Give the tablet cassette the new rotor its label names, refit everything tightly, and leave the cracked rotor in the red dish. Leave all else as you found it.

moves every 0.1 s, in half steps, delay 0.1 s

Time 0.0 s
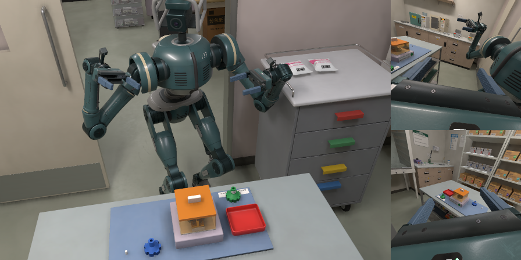C537 R433651519570508429437461433110e380720555 L536675556406507465465499594110e578732617

hold
R500496500 L500496500
R500486500e500486500 L500486500e500486500
R500472500e502472500 L500472500e500472502
R500458500e500460500 L500458500e500458500
R500450500e494448498 L500450500e502452496
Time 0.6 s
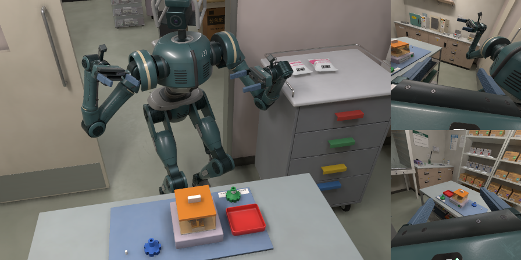C537 R433646519570508429437461433110e380717554 L536670556406507465465499594110e578729617

R500446500e492444495 L500446500e504450494
R500452500e496450498 L500452500e502454498
R500458500e500458500 L500458500e500458500
R500460500e500460500 L500460500e498458500
R500458500e500458500 L500458500e500458500
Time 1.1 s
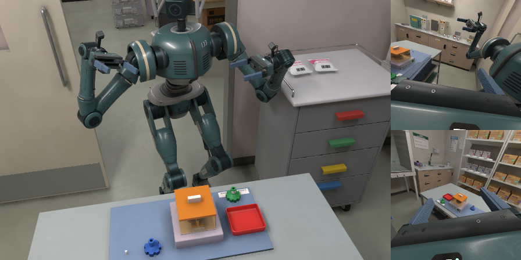C537 R433634519570508429437461433110e379704554 L536658556407507465465499594110e579717616

R500458500e500458500 L500458500e500458500
R500500500 L500500500500500500500
hold
hold
hold
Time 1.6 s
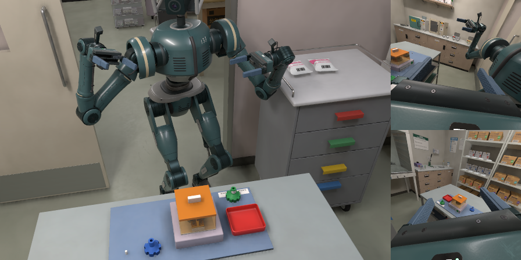C537 R433631519570508429437461433110e379700554 L536655556406507466466499594110e579713616

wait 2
B503499498
B510496494
B521492488
B533489483
B543485477
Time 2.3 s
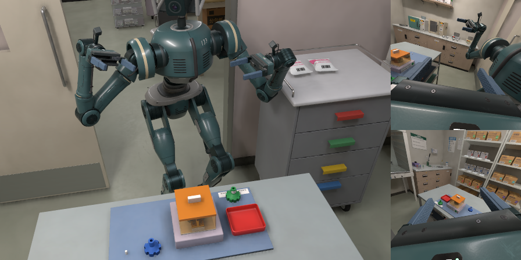C537 R431630515569508428436461434110e378700551 L535655549406506468468499595110e579713610

B550482473
B557479469
B562478467
B564477465
L500500500 B565476464
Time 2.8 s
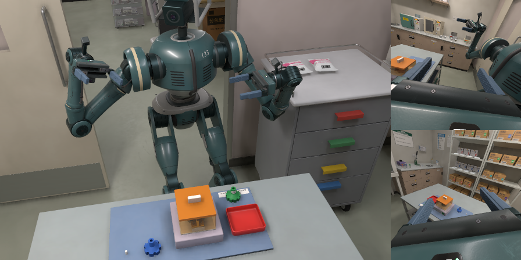C537 R423630490561508421429461442110e374700533 L529655513403506478478499598110e580713572

B564476464
B562478466
B557480469
B551482472
B543485476
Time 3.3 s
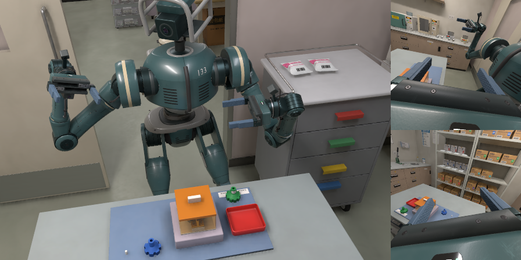C537 R409631463551508414422461451110e366700512 L518655473401506490490498599110e575713525

B534488481
B524492487
B513496493
hold
hold
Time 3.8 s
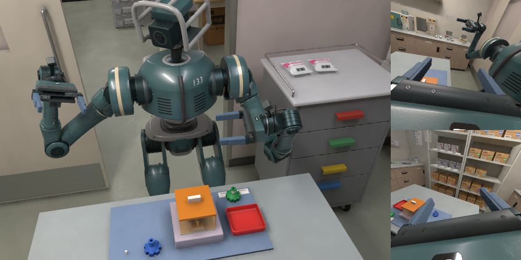C537 R402631452546508412420461455110e361700502 L512655457400507496495498600110e571713502

hold
hold
hold
hold
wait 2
R504500498502498498500
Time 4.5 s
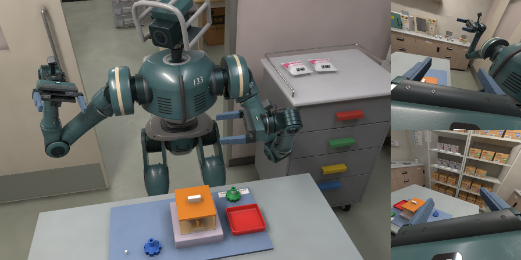C537 R403630453546508412420461455110e361700502 L512655457400506495495499600110e571713502

R508500495
R513502491504496498500e501498488
R517502489504494496500e506498480
R521502488506492495500e504496480
R525502486508490495500e502492480
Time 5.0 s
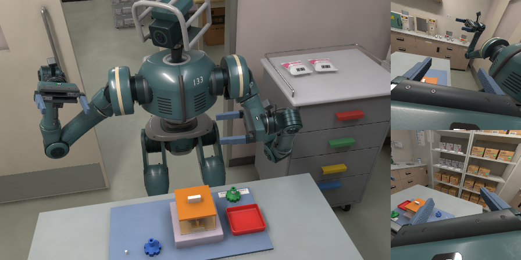C537 R406631451550509414421464451110e362699500 L512655457400506495495499600110e571713502

R529502484508490495500e504490476
R534504483510490495500e504490474
R538504481512488495500e504488472
R542506481514488495500e504484470
R548506482514488495500e505482468
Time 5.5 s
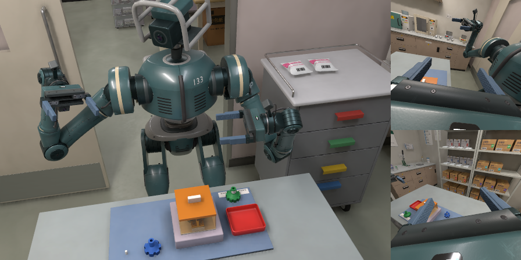C537 R414632447558515420425473440110e362697494 L512655457400506495495499600110e571713502

R552508482516486495500e505480466
R554510480518486497500e505478466
R554512480520488498500e507476466
R556514482520490500500e507474464
R557518485522490502500e507472464
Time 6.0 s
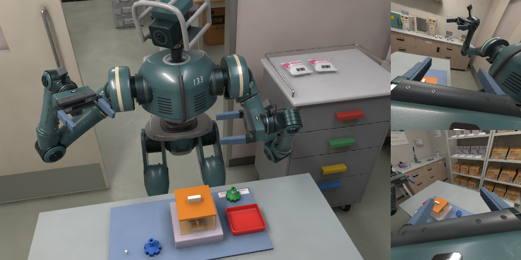C537 R428635442567526430431486429110e364691486 L512655457400506495495499600110e571713502

R559520485522492502500e507468466
R557524487524494504500e507468468
R555528486524496506500
R551530488523498508500
R549534488523500508500e506460476
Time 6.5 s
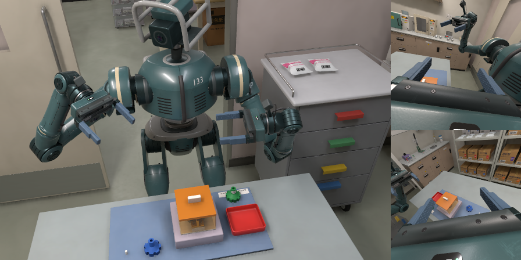C537 R443641438569542441435499424110e365683477 L512655457400506495495499600110e571713502

R545538488523502510500e502460480
R539542487523504512500e501458482
R533544489523508512500e503460482
R525546486523510514500e503462484
R519546486521512514500e499460490
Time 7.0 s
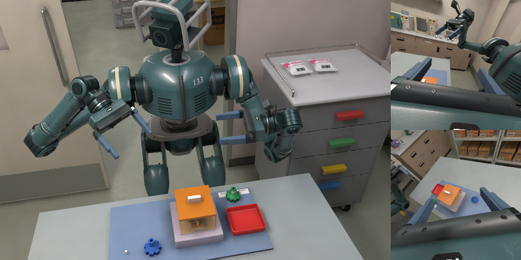C537 R453651435561560449431508428110e367672471 L512655457400506495495499600110e571713502

R513548485519514514500e501460492
R507548487517516513500e500462494
R501548486517518515500e500460494
R493546485515518513500e502462498
R487544485515520513500e498466500
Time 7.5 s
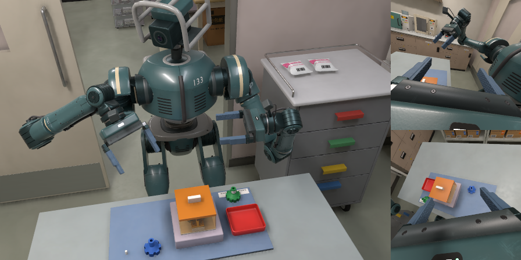C537 R455664431545575452421510440110e367662469 L512655457400506495495499600110e571713502

R483542485513520513500e498470500
R481540484511520513500e500470502 Le500500500
R479536486509518511500e496472506
R477532486509518511500e498474504
R477528488507518509500e502478502
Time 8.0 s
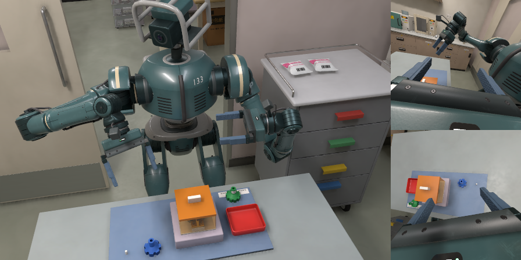C537 R450674427529584454411506455110e366654469 L512655457400506495495499600110e571713502

R477526490507518509500e500482502
R477524490505516508500e498482504
R479522492504514506500e498482506
R481516492504512504500e498484506
R484512495504508504500e498490504
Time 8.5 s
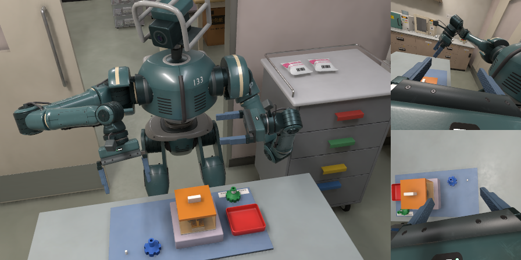C537 R444681425516588455405502469110e366649470 L512655457400506495495499600110e571713502

R488510495502506504500e498496502
R492508497502506502500e498496502
R494502500500504502500
R498500500
hold
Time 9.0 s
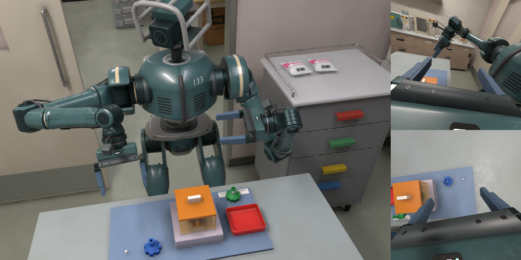C537 R442682424512589456403500474110e365647471 L512655457400506495495499600110e571713502

hold
L498500498500498500460
L491504483504494496500
L485510467508486495500
L474516446511478491500
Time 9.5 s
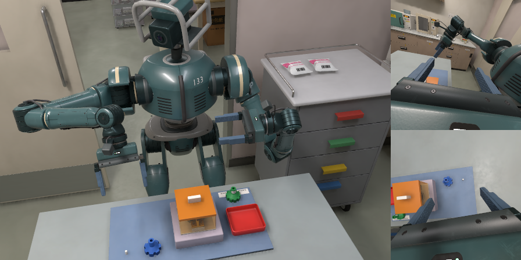C537 R442682424512589456403500474110e366647471 L511655455401508493492497600093e571713501

L467520433515472487500
L466520427517468485500
L468522427517466485500
L469524431517466485500e490484475
L471526435517466485500
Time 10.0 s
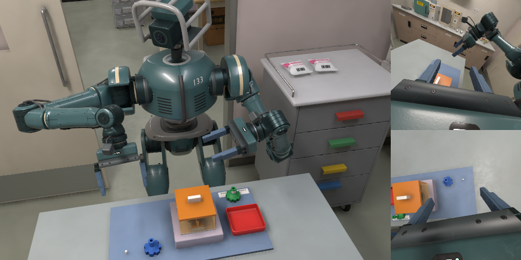C537 R442682424512589456403500474110e366647471 L503661438407522469466486593070e571709497

L473526440517466485500
L476526444517468485500
L478526452517468487500
L481526456517468487500
L485528463517466485500
